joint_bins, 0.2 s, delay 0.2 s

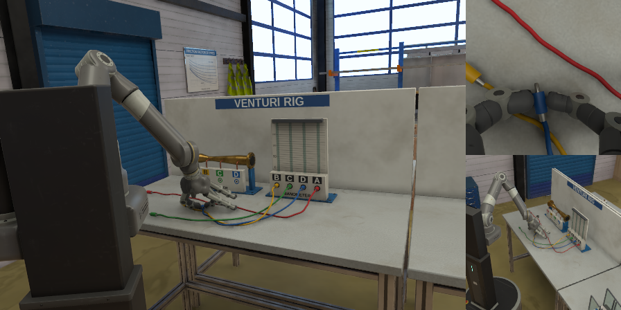R joints -17 50 -52 132 109 47 -43, 514 -239 8, 45 -16 -88, -18 -98 9, 13, tips 0 -23 158, 30 122 159, 0 13 160, -30 125 157. Torso joints 787. Base. Camera -824 -316 479, 98 -4 -20, -5 -100 -6

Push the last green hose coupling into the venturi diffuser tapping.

128 128 128 128 128 128 128 0 128 135 125 128 126 129 128 122 123 128 127 129 128 128 128 128
